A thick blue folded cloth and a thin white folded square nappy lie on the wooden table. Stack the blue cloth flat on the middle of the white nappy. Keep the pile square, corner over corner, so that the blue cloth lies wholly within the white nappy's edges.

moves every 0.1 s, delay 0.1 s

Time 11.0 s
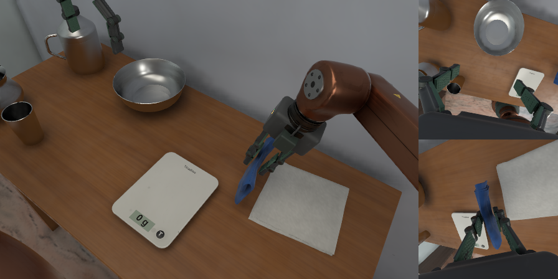C549 R533642353471595515583533456030e572575259 L435601412500600500581500441138e360559369

hold
hold
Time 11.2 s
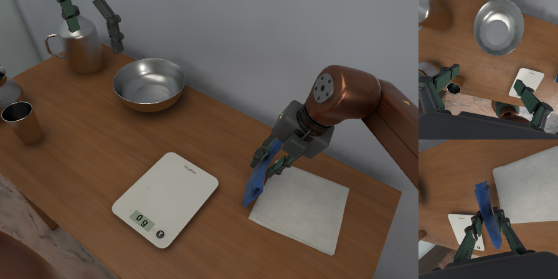C549 R535643353471595515584533457030e572575259 L435601412500600500581500441138e360558369

R510508498500499500500
R520515496500498499500e502505497
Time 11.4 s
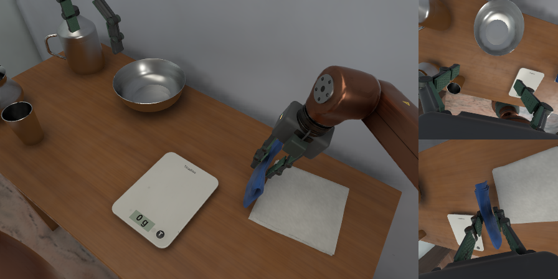C549 R535643353471595515584532457030e572575258 L435601412500600500581500441138e360558369

R527516492498498497500e502501496
R528509489497499493500
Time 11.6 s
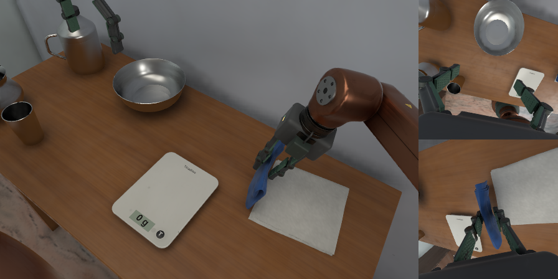C549 R539646353471595514585532458030e573576258 L435601412500600500581500441138e360559369

R527504487494500488500
R526505486492500484500
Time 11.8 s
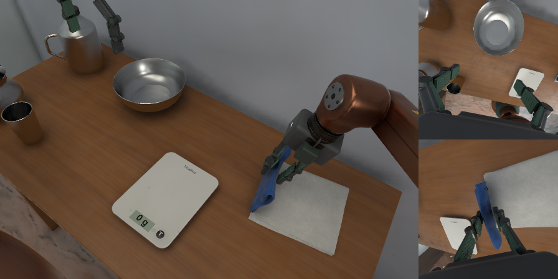C549 R544648351475596513586528458030e573574257 L435601412500600500581500441138e360558369

R524510486490500482500
R522514488490500481505
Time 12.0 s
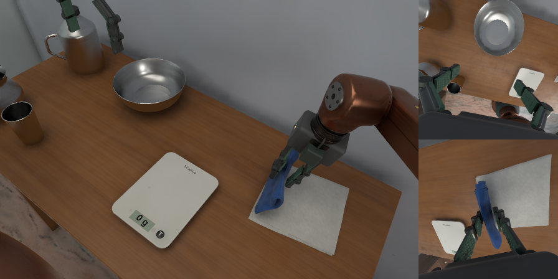C549 R548649349485598508588518457030e572572259 L435601412500600500581500441138e360558369

R519516489490500481500
R516516491490500482500
